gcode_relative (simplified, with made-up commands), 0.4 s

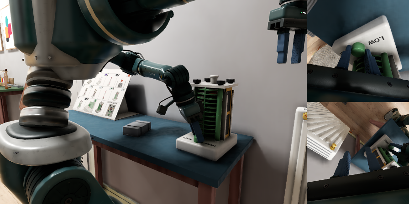R 428 -385 304, 0 0 -100, -88 48 0, 35. L 337 -180 61, 28 -23 -93, 64 77 0, 30. Base. Camera -184 -521 285, 67 72 -18, 73 -68 0

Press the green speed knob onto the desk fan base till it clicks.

T1 G91 G1 X0.2 Y-0.2 Z-0.5
T2 G91 G1 X0.1 Y-1.2 Z19.0 A0.0 B-0.3 C-0.1 S0.3
